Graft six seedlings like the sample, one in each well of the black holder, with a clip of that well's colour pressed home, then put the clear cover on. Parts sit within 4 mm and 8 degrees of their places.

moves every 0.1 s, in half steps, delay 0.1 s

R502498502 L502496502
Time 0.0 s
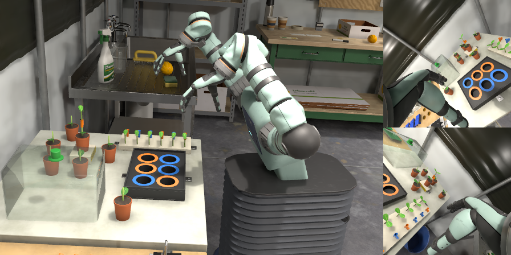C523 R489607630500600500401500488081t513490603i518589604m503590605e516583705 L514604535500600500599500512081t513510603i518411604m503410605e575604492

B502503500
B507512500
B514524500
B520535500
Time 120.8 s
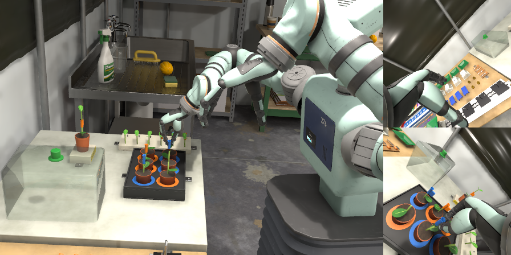C523 R492640555500600500400500505000t513532605i514545605m505537557e542588624 L522565421500600500599500512081t513510603i518411604m503410605e592559380

R504502504496502504500
R503508506491500507500
R503510506491500505500
R504510502496500504500
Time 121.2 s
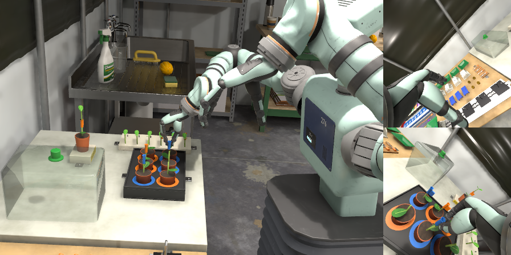C523 R492641555498600498400498506000t513532605i514545605m505537557e544589626 L522565421500600500599500512081t513510603i518411604m503410605e592559380

R502510500
R502510500
R502506500
hold
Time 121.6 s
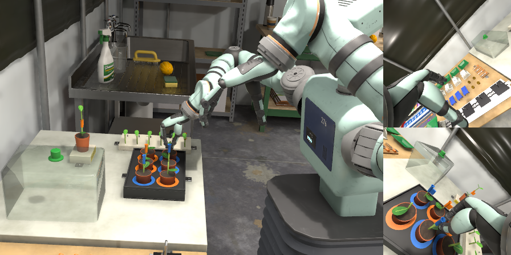C523 R492645556496600495400496505000t513532605i514545605m505537557e545591626 L522565421500600500599500512081t513510603i518411604m503410605e592559380

hold
hold
R502500500t501509497i501492497
R502502500t502513495i502488495m500500499
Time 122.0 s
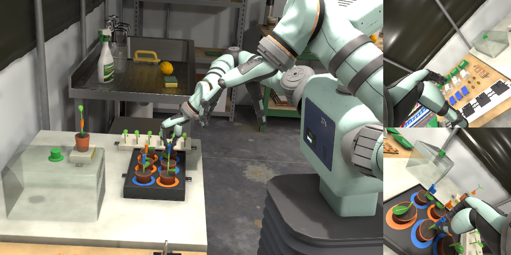C523 R493645556496600495400496505000t512532605i514545605m505537557e545591626 L522565421500600500599500512081t513510603i518411604m503410605e592559380

R502504500t502514495i502487495m500500498
R502504500
R502504500t502513495m500500498
R502506500t503516494i503484493m500500498
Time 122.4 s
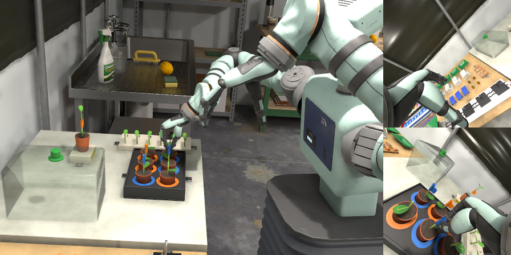C523 R492646556496600495400496505000t512534604i514544605m505537555e545591626 L522565421500600500599500512081t513510603i518411604m503410605e592559380

R502508500t503519492i504481491
R500510500t503521490i504478489m500501498
R500510500t504523488i505476487
R502510500t505526486i506474485
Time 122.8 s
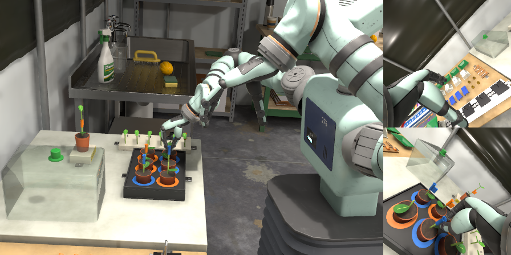C523 R492647556495600495400496505000t512534604i514544605m506537553e545592626 L522565421500600500599500512081t513510603i518411604m503410605e592559380

Rt505527486i506473484
R500506500
R500500500
R502494500
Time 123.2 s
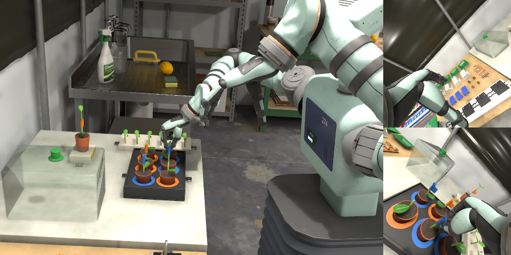C523 R492647556495600495400496505000t512534604i514544605m506538553e545592626 L522565421500600500599500512081t513510603i518411604m503410605e592559380

R502494500
hold
Rt504521490i504479489
Rt503513495i502486494
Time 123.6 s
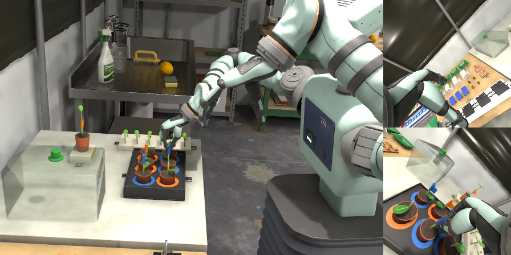C523 R492646556496600495400496505000t512534604i514544605m506538553e545592626 L522565421500600500599500512081t513510603i518411604m503410605e592559380

Rt503512496i502487495
R502496500t502509497i499490496
R502492500t502507497i496492496
R502488500t504507498i500494498
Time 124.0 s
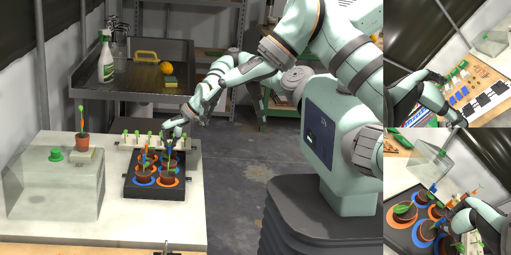C523 R493646556496600495400496505000t511533604i514544605m506538553e545592626 L522565421500600500599500512081t513510603i518411604m503410605e592559380

R502490500t505506498i501495498m500500501
Rt504505499i501496499m500499502
hold
Rt501504499i500496499m500499502
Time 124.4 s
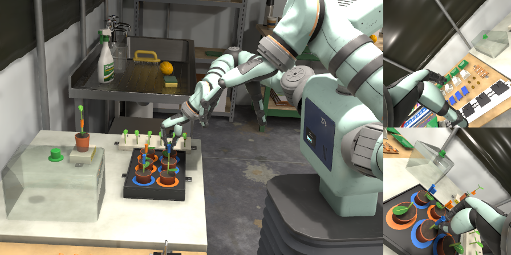C523 R493645556496600495400496505000t513533604i514545606m506537554e545591626 L522565421500600500599500512081t513510603i518411604m503410605e592559380

Rm500500502
Rm500500502
hold
Rm500500501
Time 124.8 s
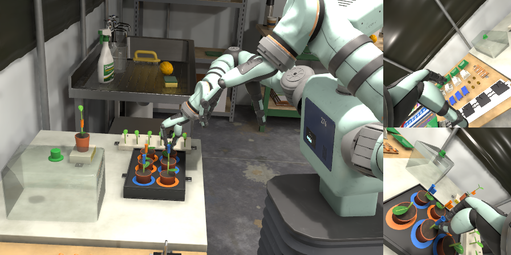C523 R492645556496600495400496505000t513533605i514545606m505537556e545591626 L522565421500600500599500512081t513510603i518411604m503410605e592559380

R502500500
R502504500
R502504502
hold
R502498500
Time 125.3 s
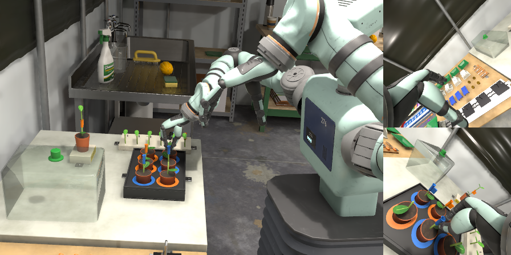C523 R492646556496600495400496505000t513533605i514545606m505537557e545591626 L522565421500600500599500512081t513510603i518411604m503410605e592559380

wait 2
Rt500502499i500498499
Rt501500500i500499500
Rt500499500i500501500
Rt501498500i500502500
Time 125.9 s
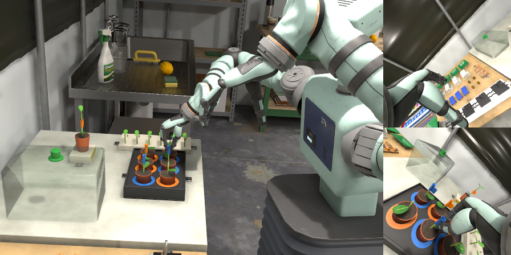C523 R492646556496600495400496505000t513532605i514546606m505537557e545591626 L522565421500600500599500512081t513510603i518411604m503410605e592559380

Rt500498500i500502500
Rt500498500i499505500
Rt500492499i498513499m500500502
Ri498515499m500500504
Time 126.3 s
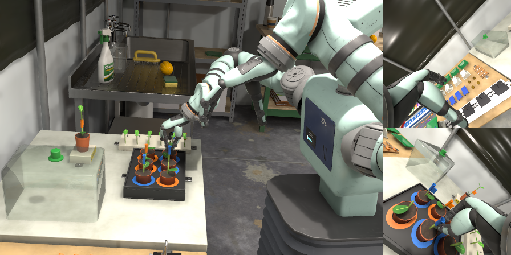C523 R492646556496600495400496505000t513529605i514546606m505537557e545591626 L522565421500600500599500512081t513510603i518411604m503410605e592559380

Rt500495500i500507499m500500504
Rt500500501m500499503
Rt500501500i500498500m500500502
hold
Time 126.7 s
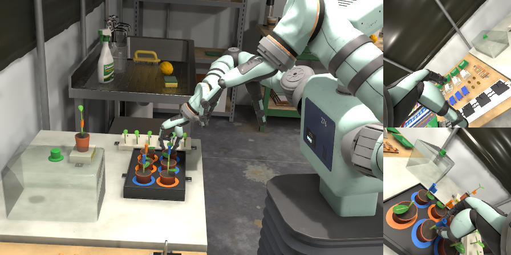C523 R492646556496600495400496505010t513523605i513556606m506536561e545592626 L522565421500600500599500512081t513510603i518411604m503410605e592559380

Rt500501500
Ri500499500
hold
R504488502
R503468508
R507464531t500499500
